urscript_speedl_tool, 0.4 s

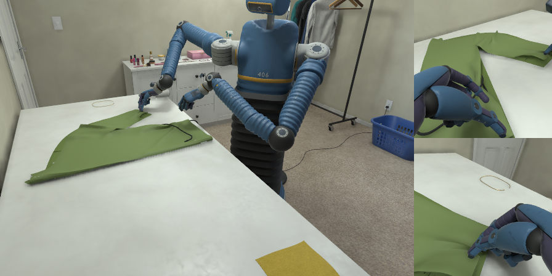R -405 656 1687, -33 84 -43, -79 0 61, 0, tips 16 38 143, 15 50 142, 6 37 73, -9 36 58. L -110 581 1519, -27 86 42, 84 0 54, 26, tips 16 -12 144, 15 -71 142, 6 -34 81, -9 -31 70. Camera 682, 0 45 89, 100 -1 0

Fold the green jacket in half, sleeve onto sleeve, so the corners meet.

speedl(in_tool([-0.018, -0.004, -0.003, 0.00, -0.03, 0.00]), a=5) # right
rq_move(255) # right
set_thumb([0.000, 0.000, 0.000]) # right
set_index([0.000, 0.000, 0.000]) # right
set_middle([0.002, 0.000, -0.007]) # right
set_ring([0.000, 0.000, 0.000]) # right
speedl(in_tool([0.000, 0.000, 0.000, 0.00, 0.00, 0.00]), a=5) # left
rq_move(195) # left
set_thumb([0.000, 0.000, 0.000]) # left
set_index([0.000, 0.000, 0.000]) # left
set_middle([0.000, 0.000, 0.000]) # left
set_ring([0.000, 0.000, 0.000]) # left
